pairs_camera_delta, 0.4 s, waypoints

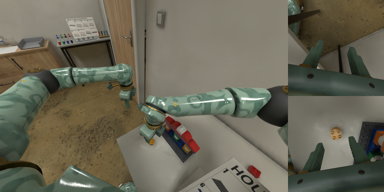R 37 185 453, 0 70 71, 65 -54 53, 52. L -90 39 587, 0 70 72, 17 -71 69, 52. Base. Camera 1301, 0 -70 -71

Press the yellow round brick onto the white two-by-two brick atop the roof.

R: position x=-2 y=+29 z=+30 rotation rx=+0.1 ry=-1.8 rz=-1.2 | L: position x=+0 y=+0 z=+0
